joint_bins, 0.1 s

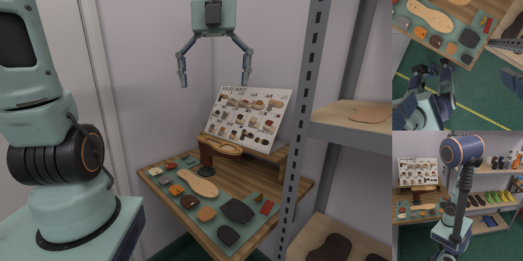R joints -10 -15 -52 101 -12 88 -40, 226 -272 1246, 0 0 -100, -1 -100 0, 138. Torso joints 375. Base. Camera -234 -275 1284, 94 11 -32, 10 -99 -4

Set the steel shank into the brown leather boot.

127 131 130 132 131 122 134 181 128 128 128 128
